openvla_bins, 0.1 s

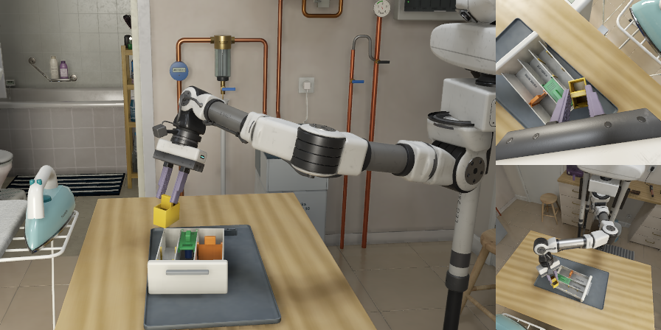R -182 70 1383, -29 96 -6, -87 -24 42, 27. Camera 604, 1 -96 -28

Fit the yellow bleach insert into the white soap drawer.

130 132 116 131 115 125 52
